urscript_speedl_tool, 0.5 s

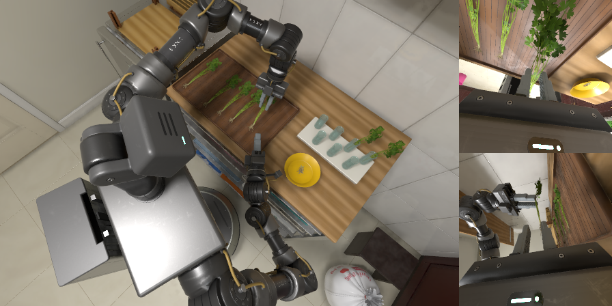R 112 800 372, 7 0 100, 0 100 0, 22. L 146 798 518, -18 93 -31, 87 0 -50, 18. Base. Camera 919, 0 93 36, 100 0 0

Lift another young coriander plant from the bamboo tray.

speedl(in_tool([0.000, 0.000, 0.000, 0.00, 0.00, 0.00]), a=5) # right
rq_move(203) # right
speedl(in_tool([-0.004, 0.013, -0.016, -0.06, 0.00, -0.16]), a=5) # left
rq_move(216) # left
set_base([0.000, 0.000, 0.000])
